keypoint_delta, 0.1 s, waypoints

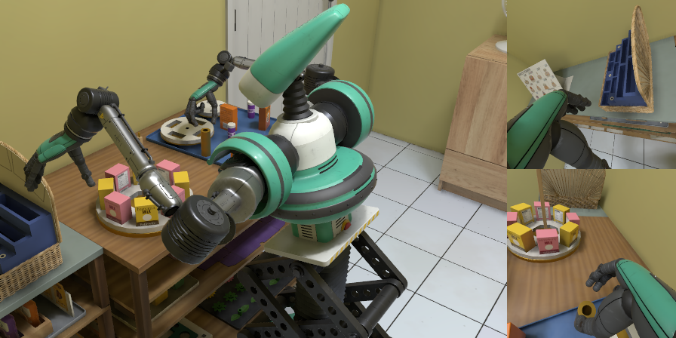R -150 859 1730, 13 91 -40, -95 0 -31, 46, tips 15 16 124, 24 77 125, 7 78 125, -10 41 66, -21 39 60. L -397 665 1039, 1 100 -1, 100 -1 -2, 96, tips 15 12 123, 21 -106 124, 4 -106 125, -13 -107 122, -28 -104 102. Base. Camera 1753, 1 52 86, 100 -2 0

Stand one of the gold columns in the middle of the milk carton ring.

R503508505504500500495500499t500500500i500500500m500500500r500500500l500500500 L500500500500500500500499500 B500500500
